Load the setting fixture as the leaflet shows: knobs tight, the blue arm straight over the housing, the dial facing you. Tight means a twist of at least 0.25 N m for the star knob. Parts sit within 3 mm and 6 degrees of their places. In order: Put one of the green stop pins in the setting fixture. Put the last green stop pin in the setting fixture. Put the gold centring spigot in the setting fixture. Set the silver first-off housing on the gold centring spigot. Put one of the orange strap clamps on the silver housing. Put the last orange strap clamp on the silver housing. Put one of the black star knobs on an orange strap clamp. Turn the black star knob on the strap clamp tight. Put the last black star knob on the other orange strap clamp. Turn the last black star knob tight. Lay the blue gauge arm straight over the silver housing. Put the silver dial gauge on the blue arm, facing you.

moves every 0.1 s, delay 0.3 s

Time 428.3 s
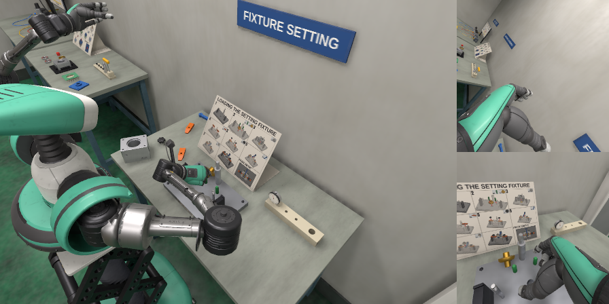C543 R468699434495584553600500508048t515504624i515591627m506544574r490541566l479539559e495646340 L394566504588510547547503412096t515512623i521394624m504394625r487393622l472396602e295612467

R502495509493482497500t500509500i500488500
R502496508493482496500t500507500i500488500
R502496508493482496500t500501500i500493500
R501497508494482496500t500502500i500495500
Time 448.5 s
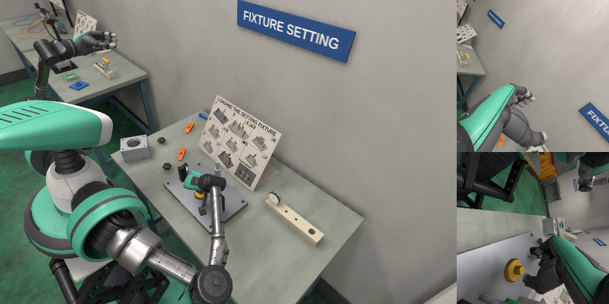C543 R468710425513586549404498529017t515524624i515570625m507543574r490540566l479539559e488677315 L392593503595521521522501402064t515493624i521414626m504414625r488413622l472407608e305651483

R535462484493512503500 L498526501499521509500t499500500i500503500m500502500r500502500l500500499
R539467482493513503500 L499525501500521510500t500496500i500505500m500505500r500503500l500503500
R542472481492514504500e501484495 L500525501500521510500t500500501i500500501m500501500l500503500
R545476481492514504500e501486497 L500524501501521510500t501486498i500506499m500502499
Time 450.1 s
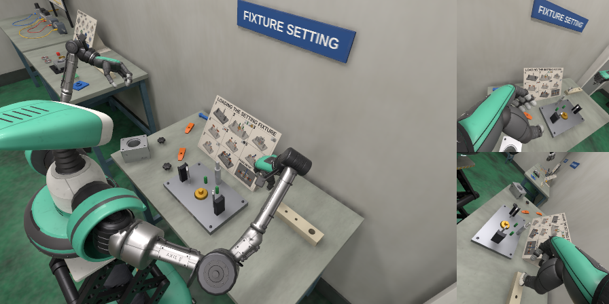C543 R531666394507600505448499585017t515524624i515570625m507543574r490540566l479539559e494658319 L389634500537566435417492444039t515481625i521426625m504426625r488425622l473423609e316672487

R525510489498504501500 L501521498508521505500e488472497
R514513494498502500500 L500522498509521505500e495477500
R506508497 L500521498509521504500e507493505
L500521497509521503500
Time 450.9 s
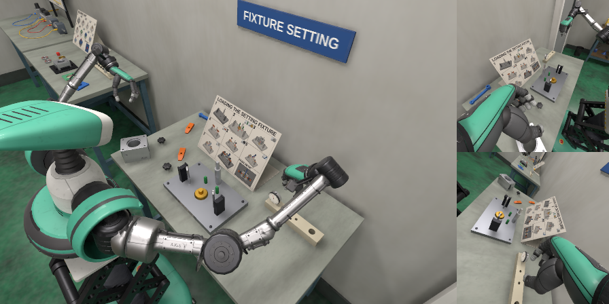C543 R549667385500600500460500592017t515524624i515570625m507543574r490540566l479539559e497654330 L388652499490582444401486498039t515481625i521426625m504426625r488425622l473423609e314660488

L499523496509521500500e501497501
L499523496509521499500
L499524496509521499500
L499524495509522498500
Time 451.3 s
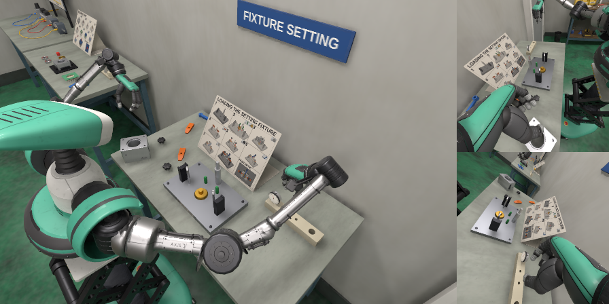C543 R549667385500600500460500592017t515524624i515570625m507543574r490540566l479539559e497654330 L387662498473588460405483526039t515481625i521426625m504426625r488425622l473423609e317660490

L498524495509522497500
L497524496509521497500
L497525496509521496500
L498527496508521496500
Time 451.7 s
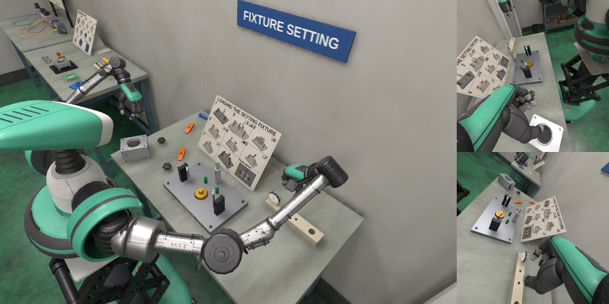C543 R549667385500600500460500592017t515524624i515570625m507543574r490540566l479539559e497654330 L386672497467592480416481551039t515481625i521426625m504426625r488425622l473423609e317661490

L497528495507522495500
L497528495507522495500
L496529496507522494500
L496531496507521493500
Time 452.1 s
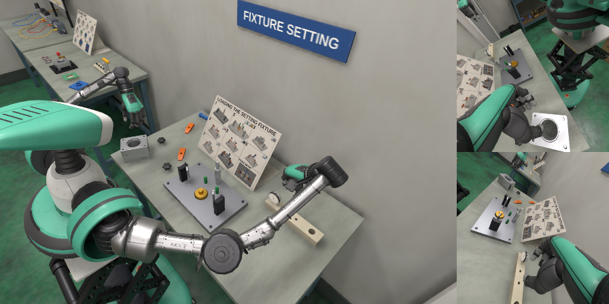C543 R549667385500600500460500592017t515524624i515570625m507543574r490540566l479539559e497654330 L385683496469595501433477571039t515481625i521426625m504426625r488425622l473423609e315662489

L495533496506521493500
R500499500 L496533496505521493500
L496533497504519493500
L497526498503513495500
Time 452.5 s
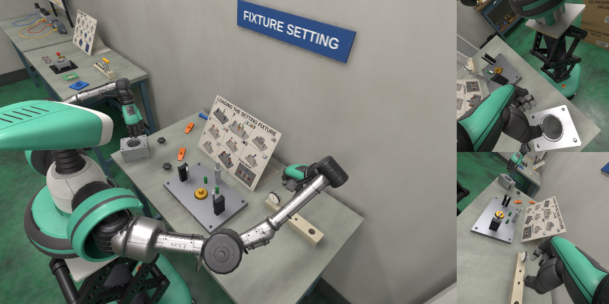C543 R549667385500600500460500592017t515524624i515570625m507543574r490540566l479539559e497654330 L384695495480596518455475586039t515481625i521426625m504426625r488425622l473423609e309658486

L498514499
L500503500500502499500
L500499500
hold
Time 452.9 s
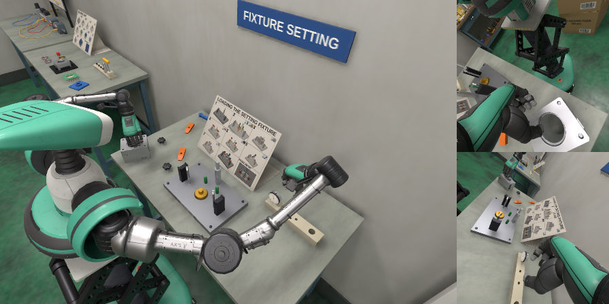C543 R549667385500600500460500592017t515524624i515570625m507543574r490540566l479539559e497654330 L383707494493596526473473592039t515481625i521426625m504426625r488425622l473423609e305651483

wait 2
L499508499
L499517498
L499525497499500500500
L499528497
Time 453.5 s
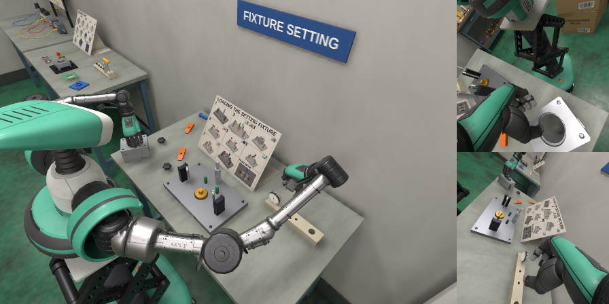C543 R549667385500600500460500592017t515524624i515570625m507543574r490540566l479539559e497654330 L383707494493596525474474593039t515481625i521426625m504426625r488425622l473423609e305651483

L499529499
L500528500
L500524500
L500521500
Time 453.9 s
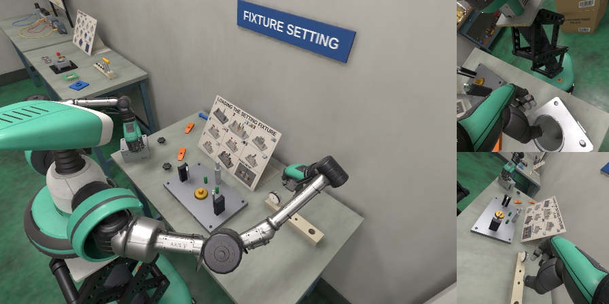C543 R549667385500600500460500592017t515524624i515570625m507543574r490540566l479539559e497654330 L383716493493597525474474593039t515481625i521426625m504426625r488425622l473423609e305652483

L500515500
L500510500
L500505499
L500503500
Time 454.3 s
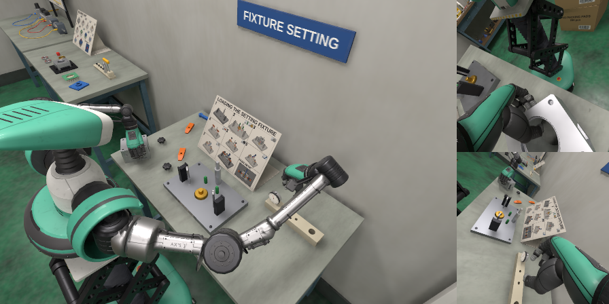C543 R549667385500600500460500592017t515524624i515570625m507543574r490540566l479539559e497654330 L383726493493597524473475593039t515481625i521426625m504426625r488425622l473423609e306655483

hold
hold
hold
Lt500494500i500505500m500505500r500505500l500505500
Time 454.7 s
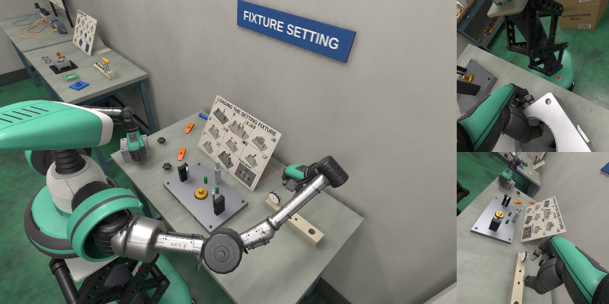C543 R549667385500600500460500592017t515524624i515570625m507543574r490540566l479539559e497654330 L383729493493597525473474593039t515481625i521426625m504426625r488425622l473423609e306657483

hold
Lt500495500i500505500m500505500r500505500l500505500
Lt500495500i500505500m500505500r500505500l500505500
Lt500496500i500505500m500505500r500505500l500505500
Lt500495500i500505500m500505500r500505500l500505500
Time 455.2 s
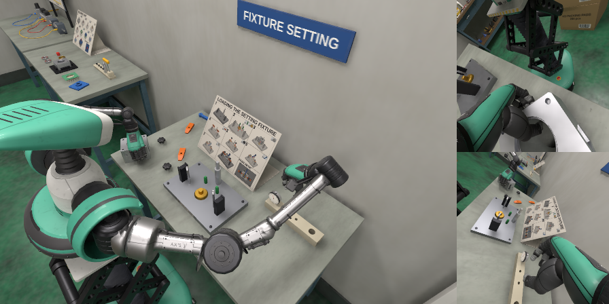C543 R549667385500600500460500592017t515524624i515570625m507543574r490540566l479539559e497654330 L383729493493597525473474593030t515476625i521431625m504430625r488429622l472428609e306657483

Lt500495500i500505500m500505500r500505500l500505500
Lt500495500i500501500m499500500r500505500l500505500
Lt500499500i500501500m500501500r500506500l500506500
Lt501488496i500507498m500504499r500502499l500504500
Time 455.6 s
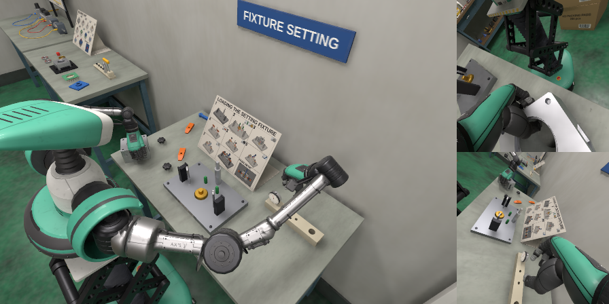C543 R549667385500600500460500592017t515524624i515570625m507543574r490540566l479539559e497654330 L383729493493597525473475593018t515470625i521436626m504436626r488436622l472435609e306657483

Lt502476490i499514495m501507497r500504498
Lt503468486i499517494m501509496r501506498
Lt503470487i499517494r501505498
Lt503470487m500509497l500501500
